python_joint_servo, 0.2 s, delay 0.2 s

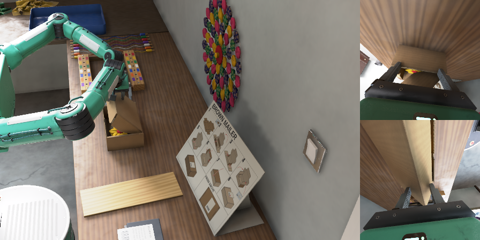R joints 112 26 -102 97 118 -64 156, 571 15 967, 1 41 -91, -100 1 0, 51. L joints 101 46 -105 101 126 -51 130, 590 109 881, -1 -65 -76, 100 -1 0, 100. Torso joints 484. Base. Camera 478 -1476 1963, 20 77 -60, 97 -23 3
right.servo_j([1.949, 0.454, -1.773, 1.691, 2.067, -1.109, 2.728])
right.gripper.move(0.051)
left.servo_j([1.759, 0.810, -1.838, 1.767, 2.207, -0.890, 2.264])
left.gripper.move(0.100)
torso.move(0.484)
base.move(0.000, 0.000, 0.000)

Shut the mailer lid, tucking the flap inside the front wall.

right.servo_j([2.028, 0.481, -1.911, 1.933, 1.727, -0.864, 2.954])
right.gripper.move(0.050)
left.servo_j([1.768, 0.798, -1.870, 1.766, 2.198, -0.873, 2.266])
